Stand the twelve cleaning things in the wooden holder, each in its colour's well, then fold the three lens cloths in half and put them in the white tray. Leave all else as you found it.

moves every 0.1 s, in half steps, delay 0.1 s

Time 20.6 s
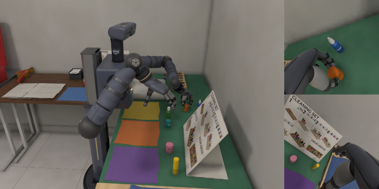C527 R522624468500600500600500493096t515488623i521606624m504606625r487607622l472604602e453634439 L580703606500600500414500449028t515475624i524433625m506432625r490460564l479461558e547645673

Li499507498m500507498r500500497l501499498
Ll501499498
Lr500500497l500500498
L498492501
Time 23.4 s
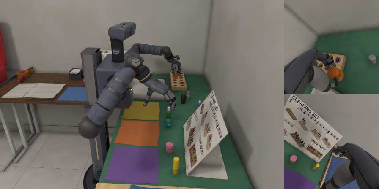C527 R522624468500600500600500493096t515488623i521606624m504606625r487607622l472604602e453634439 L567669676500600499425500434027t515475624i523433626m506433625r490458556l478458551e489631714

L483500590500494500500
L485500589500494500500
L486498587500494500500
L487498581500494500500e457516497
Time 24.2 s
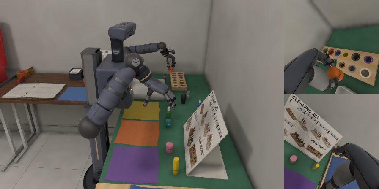C527 R522624468500600500600500493096t515488623i521606624m504606625r487607622l472604602e453634439 L560669711501600500430500429027t515475624i523433626m506433625r490458556l478458551e466638715

L499500513
hold
hold
L503504512
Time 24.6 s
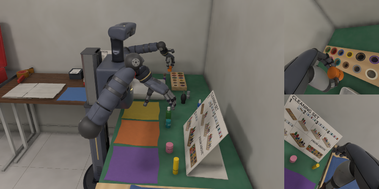C527 R522624468500600500600500493096t515488623i521606624m504606625r487607622l472604602e453634439 L560669715501600500431500428027t515475624i523433626m506433625r490458556l478458551e465638714

L508508526500498500500
L511514538501494502500
L513518549500494500500
L518522563500492500500
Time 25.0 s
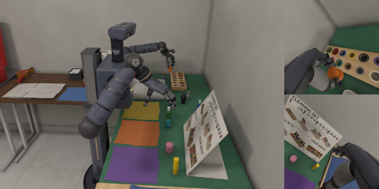C527 R522624468500600500600500493096t515488623i521606624m504606625r487607622l472604602e453634439 L561671720500600500432500426027t515475624i523433626m506433625r490458556l478458551e465637715

L520524573502492499500
L522526577502492499500
L519526576503492501500t502488497r500499500
L518522567501492502500
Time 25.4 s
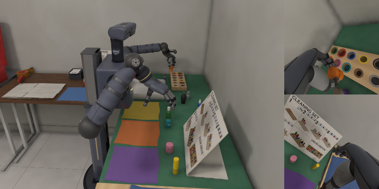C527 R522624468500600500600500493096t515488623i521606624m504606625r487607622l472604602e453634439 L565676735500600500437500423027t515475624i523433626m506433625r490458556l478458551e468636715

L515520555500492500500
L513514542502494499500
L508510531502496499500
L504504517
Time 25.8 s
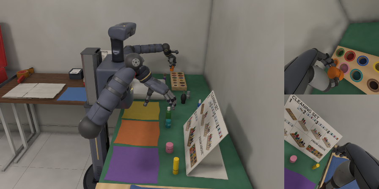C527 R522624468500600500600500493096t515488623i521606624m504606625r487607622l472604602e453634439 L568680747500600500441500419027t516475624i523433626m506433625r490457556l478458551e474635715

hold
L500500500
Lt500489498m500507497
L501500502
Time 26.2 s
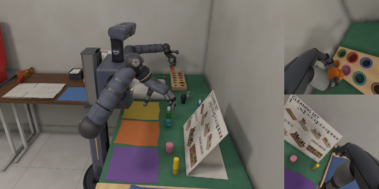C527 R522624468500600500600500493096t515488623i521606624m504606625r487607622l472604602e453634439 L569681749500600500441500419027t516475624i523433626m506433625r490457556l478458551e475635715

L505504511
L510508522500498500500
L513514534500496500500
L519518543500494500500
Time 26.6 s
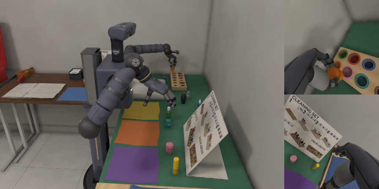C527 R522624468500600500600500493096t515488623i521606624m504606625r487607622l472604602e453634439 L570682753500600500442500418027t515476625i523434625m506433625r490457556l478458551e476634715

L522522550500494500500
L523524552500494500500
L519526543502494499500
L513528530502496499500
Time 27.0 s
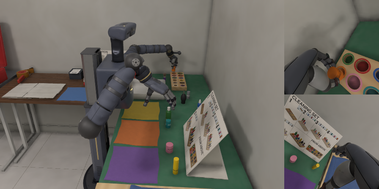C527 R522624468500600500600500493096t515488623i521606624m504606625r487607622l472604602e453634439 L575687763499600500446500416027t515476625i523434625m506433625r490457556l478458551e485633715

L506526516
L502520506t500487497m500505498
L500510500
hold
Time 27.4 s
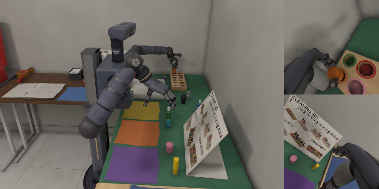C527 R522624468500600500600500493096t515488623i521606624m504606625r487607622l472604602e453634439 L576692766500600500447500415027t515476625i523434625m506433625r490457556l478458551e489634714

hold
L500506500
L502512499499498498500
L502514499
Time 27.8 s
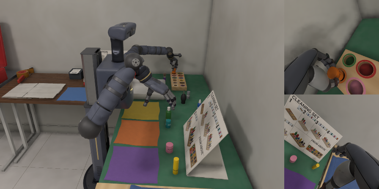C527 R522624468500600500600500493096t515488623i521606624m504606625r487607622l472604602e453634439 L576693766500600500447500415027t514475624i523434626m506433625r490457556l478458551e489634714

L500514500
L500514500
L500514500
L500514500
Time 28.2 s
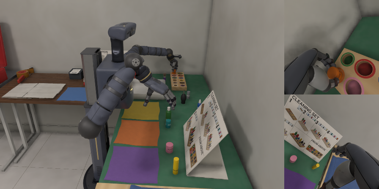C527 R522624468500600500600500493096t515488623i521606624m504606625r487607622l472604602e453634439 L576697766501600500447500415027t514475624i523434626m506433625r490457556l478458551e490634714

L500512500
L500508500
Lt502488497
hold
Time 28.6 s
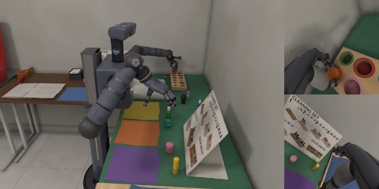C527 R522624468500600500600500493096t515488623i521606624m504606625r487607622l472604602e453634439 L576699766501600500448500415027t514475624i523434625m506433625r490457556l478458551e490634714

hold
Lt501494499i500503499m500503499
Lt499500500i500501500m500500501
Lt499501500i500498500m500498500
Lt499502500i500497500m500497500
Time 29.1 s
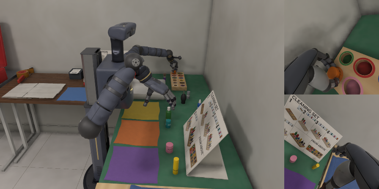C527 R522624468500600500600500493096t515488623i521606624m504606625r487607622l472604602e453634439 L576699766501600500448500415028t515476624i524433625m506433625r490457556l478458551e490634714

Lt500503500i500496500m500496500
Lt500508500i500491500m500492500r500501502l500501501
Lt500512500i500486500m500487500r500502504l501503503
Lr500501503l501502505
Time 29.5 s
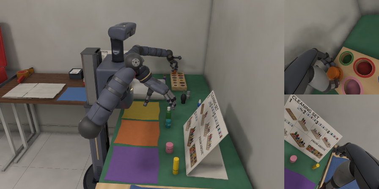C527 R522624468500600500600500493096t515488623i521606624m504606625r487607622l472604602e453634439 L576699766501600500448500415038t514480625i524428626m506427625r490457557l478458551e490634714

Lr500501506l500501503
Lt501502500l500500502
Lr500501505l500500502
Lr500500502
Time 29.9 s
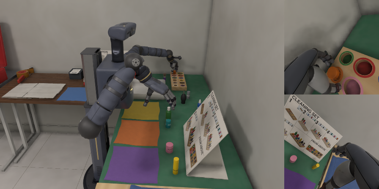C527 R522624468500600500600500493096t515488623i521606624m504606625r487607622l472604602e453634439 L576699766501600500448500415058t515490625i524417626m506417625r490459563l478461555e490634714

Lr500500502l500500502
hold
L499494498l500500502
L499486498
L500472500
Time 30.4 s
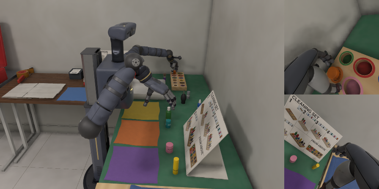C527 R522624468500600500600500493096t515488623i521606624m504606625r487607622l472604602e453634439 L576699766501600500448500415058t515490625i524417626m506417625r490460566l478461558e490634714

L500460500l501500501
L499448496
L500440486498504501500
L499440462498508501500
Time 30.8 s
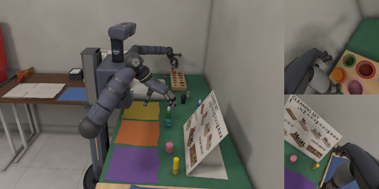C527 R522624468500600500600500493096t515488623i521606624m504606625r487607622l472604602e453634439 L576691766501600500448500415058t515490625i524417626m506417625r490460566l479461560e488633714

L496450433501514502500
L496458411501518502500
L496462404500520500500
L498466400498520501500
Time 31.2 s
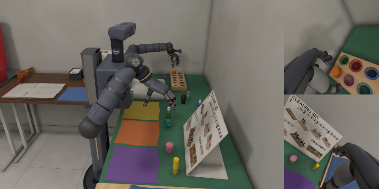C527 R522624468500600500600500493096t515488623i521606624m504606625r487607622l472604602e453634439 L576679753500600500440500420058t515490625i524417626m506417625r490460566l479461560e482633715

L499470397498522501500
L500476395498524501500
L500484395498524501500
L501488393498524501500
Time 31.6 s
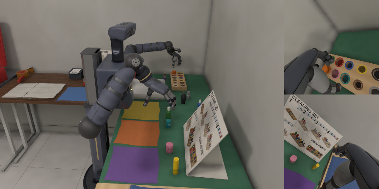C527 R522624468500600500600500493096t515488623i521606624m504606625r487607622l472604602e453634439 L576673731500600500428500431058t515490625i524417626m506417625r490460566l479461560e477633715

L504494394498526501500
L506496393498526501500
L506498393498526501500
L506498393497526499500
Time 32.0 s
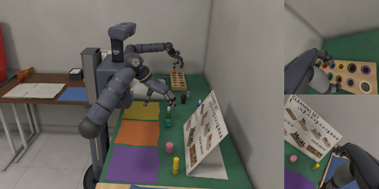C527 R522624468500600500600500493096t515488623i521606624m504606625r487607622l472604602e453634439 L576671708499600500416500445058t515490625i524417626m506417625r490460566l479461560e478633715

L504500394499526498500
L504500394500526500500
L504498394498526501500
L507498395498526501500
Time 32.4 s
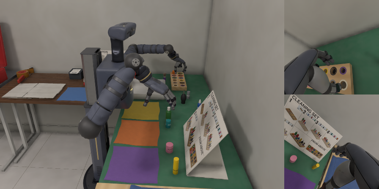C527 R522624468500600500600500493096t515488623i521606624m504606625r487607622l472604602e453634439 L578671685500600500407500463058t515490625i524417626m506417625r490460566l479461560e484632715

Re499500498 L507498395500524500500e554490491
Re499500498 L504498394500524500500e559486487
L504498394500526500500e562486481
L504500394498526501500e567486477
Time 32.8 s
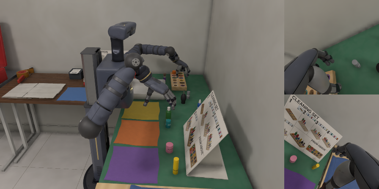C527 R522624468500600500600500493096t515488623i521606624m504606625r487607622l472604602e453634439 L579670663500600500402500480058t515490625i524417626m506417625r490460566l479461560e496630713

Re499498498 L504498394498526501500
L500498395498526501500
L495498395499526498500
L491500396499526498500
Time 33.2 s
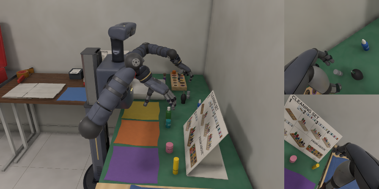C527 R522624468500600500600500493096t515488623i521606624m504606625r487607622l472604602e453634439 L580670640499600500400499500058t515490625i524417626m506417625r490460566l479461560e511627707

L485500395500526500500
L481500395498526501500
L477500397498526501500
L475502397500526500500e563490446
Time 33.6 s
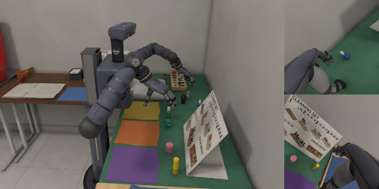C527 R522624468500600500600500493096t515488623i521606624m504606625r487607622l472604602e453634439 L577670617499600500402499519058t515490625i524417626m506417625r490460566l479461560e526626698

L475500397499526498500e560484438
L475500397499528498500
L473500398498528501500
L473500398498526501500
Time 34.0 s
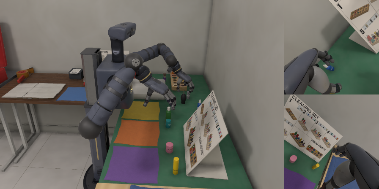C527 R522624468500600500600500493096t515488623i521606624m504606625r487607622l472604602e453634439 L572670594500600500408500538058t515490625i524417626m506417625r490460566l479461560e539623685

L473502398500526500500
L475502397499526498500e543492413
L475500397499526498500e537492415
L473500398498526501500e532496414
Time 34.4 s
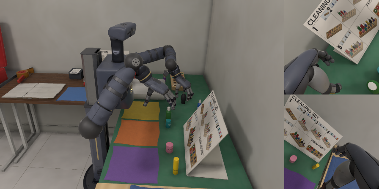C527 R522624468500600500600500493096t515488623i521606624m504606625r487607622l472604602e453634439 L566670572500600500417500556058t515490625i524417626m506417625r490460566l479461560e550622667

L472502401498526501500e526502413
L474504400499528498500e521502412
L471508399499528498500e516506412
L467512400498526501500e512512413
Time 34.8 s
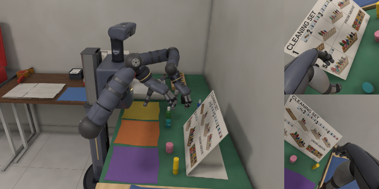C527 R522624468500600500600500493096t515488623i521606624m504606625r487607622l472604602e453634439 L561671550500600500430500571058t515490625i524417626m506417625r490460566l479461560e556622648

L465518403498522501500e506512412
L464526406499520498500
L461532408499520498500
L459534410498518501500
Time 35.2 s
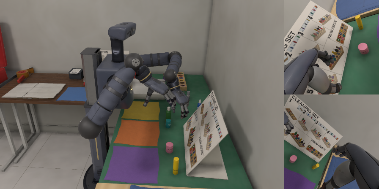C527 R522624468500600500600500493096t515488623i521606624m504606625r487607622l472604602e453634439 L554675529500600500444499583058t515490625i524417626m506417625r490460566l479461560e558624628

L460536414498518501500
L462534422499518498500
L466530431499516498500
L473526441497512499500e482532447
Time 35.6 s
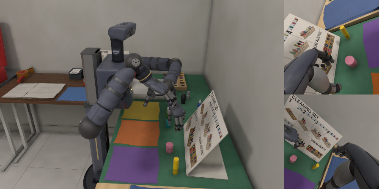C527 R522624468500600500600500493096t515488623i521606624m504606625r487607622l472604602e453634439 L545682510499600500456499590058t515490625i524417626m506417625r490460566l479461560e555630610

L478520452497510499500e484536458
L483514463500508500500e485530467
L488510474500504500500e489512476
L492506484e493506486
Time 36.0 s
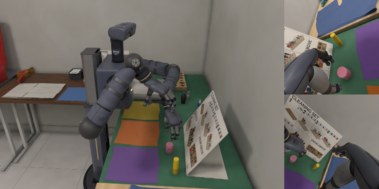C527 R522624468500600500600500493096t515488623i521606624m504606625r487607622l472604602e453634439 L541687500500600500463500593058t515490625i524417626m506417625r490460566l479461560e552637600

L497504495500502500500e498506497
L500500500
hold
hold
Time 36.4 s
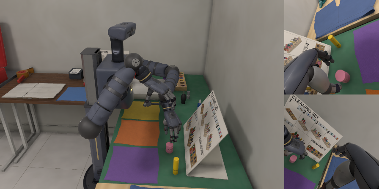C527 R522624468500600500600500493096t515488623i521606624m504606625r487607622l472604602e453634439 L539688497499600500464500593058t515490625i524417626m506417625r490460566l479461560e551637598

L500510500t500497500i500501500m500501500
L503524501499498498500t500493500i500503500m500503500r500500498l500500499
L504534499t500498500i500501500m500501500r499500500l500501500e498534504
L504540499t500501500l500500501e496546505
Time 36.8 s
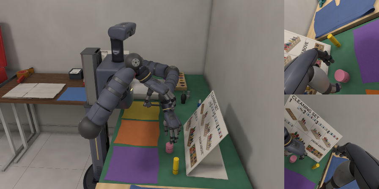C527 R522624468500600500600500493096t515488623i521606624m504606625r487607622l472604602e453634439 L540690497500600500464500593055t515487625i524418626m506418625r490460566l479461559e551639598

L503542501r500500501l500500501e495544503
L501538502e494540502
L500530500e493538504
L500522500e493532500
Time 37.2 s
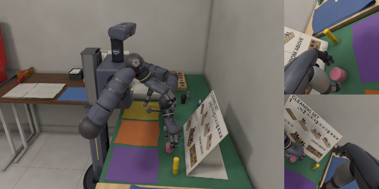C527 R522624468500600500600500493096t515488623i521606624m504606625r487607622l472604602e453634439 L540699497500600500464500593055t515488625i524418626m506418625r490460566l479461560e550648599

hold
L500502500
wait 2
Lt500495500i500505500m500505500
hold
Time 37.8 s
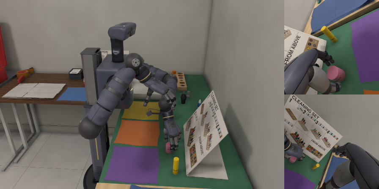C527 R522624468500600500600500493096t515488623i521606624m504606625r487607622l472604602e453634439 L540702497500600500464500593055t515488625i524418626m506418625r490460566l479461560e549652599

Lt500495500i500505500m500505500
Lt500496500i500505500m500505500
Lt500496500i500505500m500505500
Lt500496500i500505500m500505500
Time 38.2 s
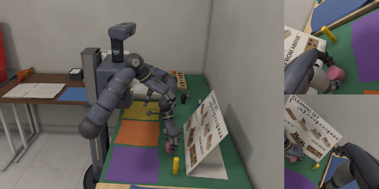C527 R522624468500600500600500493096t515488623i521606624m504606625r487607622l472604602e453634439 L540702497500600500464500593044t515483625i524424626m506424625r490460566l479461560e549652599

Lt500496500i500506500m500505500
Lt500495500i500506500m500505500
Lt499500500i500506500m500505500
Lt500496499i500502499m500501499l500500499
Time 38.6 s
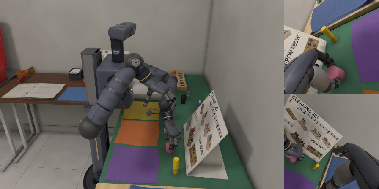C527 R522624468500600500600500493096t515488623i521606624m504606625r487607622l472604602e453634439 L540702497500600500464500593034t515479625i524430626m506430625r490460566l479461560e549652599

Lt501491498i499502499m500502499r500500498l500500498
Lt501485497i499503499m500503499r500500497l501500497
Lt501487498i499505499m500504499r500500497
Li500507498m500506498r500500497l501499497
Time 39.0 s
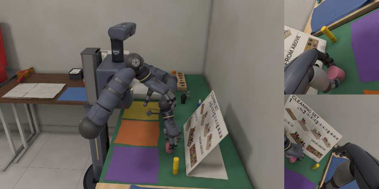C527 R522624468500600500600500493096t515488623i521606624m504606625r487607622l472604602e453634439 L540702497500600500464500593033t515478624i523430626m506430625r490460564l479461558e549652599

Lr500500497
Lr500500497l500500498
Li499506499r500500497l500500498
L500494500
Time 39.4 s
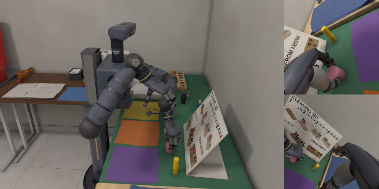C527 R522624468500600500600500493096t515488623i521606624m504606625r487607622l472604602e453634439 L540702497500600500464500593032t515478625i524431625m506430625r490460561l479460555e549652599

L500484500r500499497l500499498
L498470501
L498458501
L501444502r499499499l500499498
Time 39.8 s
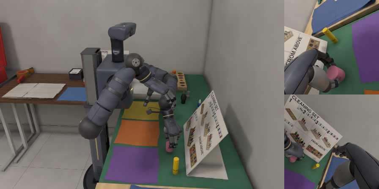C527 R522624468500600500600500493096t515488623i521606624m504606625r487607622l472604602e453634439 L540699497500600500464500593032t515478625i524431625m506430625r490459558l479460553e549651599

L501432502e507458500
L501420502e510428501
L499408503r500499499e509406499
L506408516500498500500e509394518
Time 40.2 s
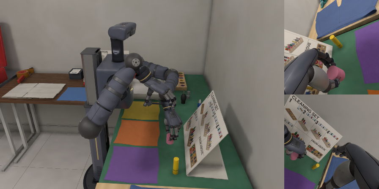C527 R522624468500600500600500493096t515488623i521606624m504606625r487607622l472604602e453634439 L540685497500600500464500593032t515478625i524431625m506430625r490458557l478459551e551641598

L516416538500492500500e512404540
L526438564500486500500e517438558
L531466583498484501500e522468577
L538488593501482502500e523488585
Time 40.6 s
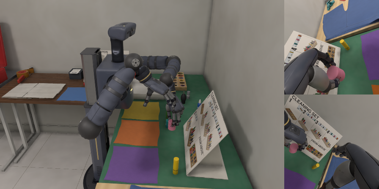C527 R522624468500600500600500493096t515488623i521606624m504606625r487607622l472604602e453634439 L543667504501600499459501591032t515478625i524431625m506430625r490458556l478459551e553622606

L539496594501480502500e519496586
L537498595501480502500e513498585
L537498595502480499500t502488498r500499500e508496588
L537498595502480499500e503494587
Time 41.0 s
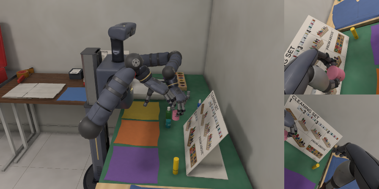C527 R522624468500600500600500493096t515488623i521606624m504606625r487607622l472604602e453634439 L551666524500600499446501584032t515478625i524431625m506430625r490458556l478459551e557620625

L534500595501480502500e500510587
L533498596501480502500e496516587
L530500595500478500500
L527500598500476500500
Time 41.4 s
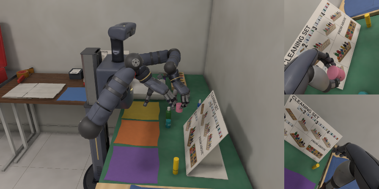C527 R522624468500600500600500493096t515488623i521606624m504606625r487607622l472604602e453634439 L558665545500600499434501575032t516478625i524431625m506431625r490457556l478459551e557622644

L525500599503476501500
L525498599503476501500
L524500597500474500500e466496583
L524500597500476500500
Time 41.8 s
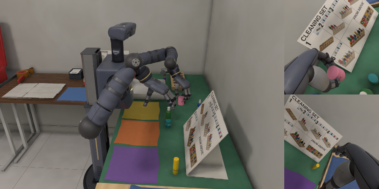C527 R522624468500600500600500493096t515488623i521606624m504606625r487607622l472604602e453634439 L564665567500600499422500562032t516478625i524431625m506431625r490457556l478459551e552623663

L525500599501476502500
L523500600501476502500
L522500598502474499500
L524500597502476499500
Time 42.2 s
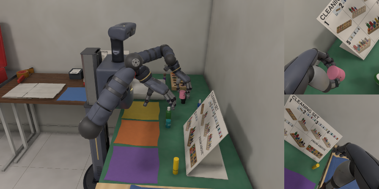C527 R522624468500600500600500493096t515488623i521606624m504606625r487607622l472604602e453634439 L569665588500600499411500546032t516478625i524431625m506431625r490457556l478459551e543624681

L524500597500476500500
L522500598501476502500e439506560
L523500600501474502500e437504557
L523500600502474499500e437504549
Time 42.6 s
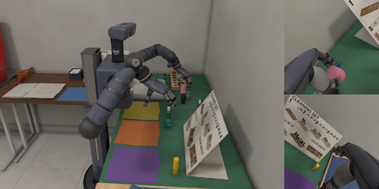C527 R522624468500600500600500493096t515488623i521606624m504606625r487607622l472604602e453634439 L573666609500600499404500529032t516478625i524431625m506431625r490457556l478459551e530627695

L518502599502476499500e435508546
L513502599500478500500e431512544
L512504600500480500500e427512542
L507506601500482500500e427508534
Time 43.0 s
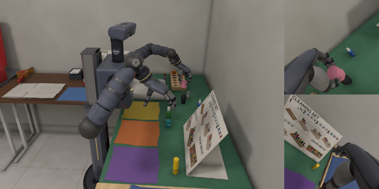C527 R522624468500600500600500493096t515488623i521606624m504606625r487607622l472604602e453634439 L577666631500600499401500512032t516478625i524431625m506431625r490457556l478459551e515628705

L504506600501484502500
L500506601503484501500t500488498
L499508599502484499500
L497510600500484500500
